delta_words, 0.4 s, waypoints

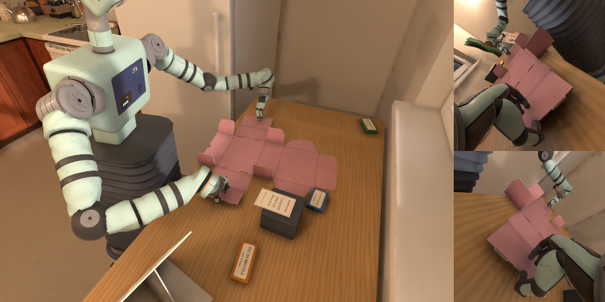R -29 695 599, 10 99 0, 40 -4 91, 15, tips 14 19 92, 14 56 91, 5 36 62. L 154 696 1105, 7 100 -5, 28 3 96, 15, tips 14 -18 93, 14 -56 91, 6 -36 62. Base. Camera 1497, -1 63 77, 100 2 0

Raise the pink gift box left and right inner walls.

R right 5 up 25 away 16 tipnear 6 cw 1 tipleft 3 close 15t500511495i500501500m500500500 L left 6 up 25 near 16 tipaway 6 tipright 1 close 15t501490495i500500500m500500501 B500500500
